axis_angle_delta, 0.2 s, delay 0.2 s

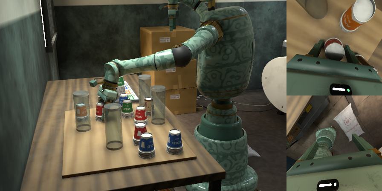R 350 -263 327, 0 0 -100, 0 -100 0, 110. L 522 603 33, 26 23 -94, 65 -76 -1, 69. Base. Camera 22 1720 519, 25 -92 -31, -97 -26 -2

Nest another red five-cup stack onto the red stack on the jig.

right position: 0.0 0.0 0.0
left position: 0.0 0.0 0.0; rotation: -0.34 -0.84 0.42 0.1; gripper: 5.3
